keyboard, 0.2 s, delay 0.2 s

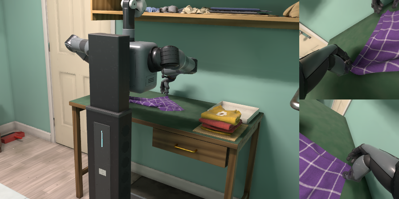R 133 592 2140, 0 100 1, -38 -1 92, 40, tips 17 18 123, 26 75 125, 6 75 125, -15 75 121. L -146 593 2034, -1 100 1, -12 1 -99, 0, tips 16 -48 120, 24 -58 124, 6 -56 124, -13 -52 121. Base. Camera 637, 1 29 96, 100 -3 0

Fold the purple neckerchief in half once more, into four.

R> f1 w1
